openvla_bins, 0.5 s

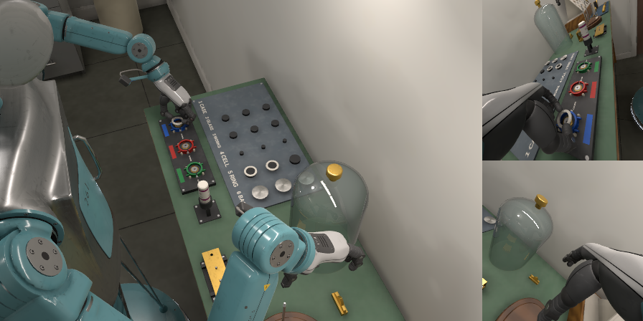R 132 188 792, 4 63 77, 94 -28 18, 96, tips 15 -12 123, 21 106 124, 4 106 125. L -175 -107 1296, -3 73 69, -90 -32 30, 16, tips 17 -25 107, 17 -68 108, 6 -44 65. Base. Camera 955, -4 -63 -77

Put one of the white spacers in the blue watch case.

128 128 128 128 128 128 255 128 128 128 128 128 128 128 128 128 128 132 133 128 128 128 4 128 128 128 128 128 128 128 128 128 128 128 128
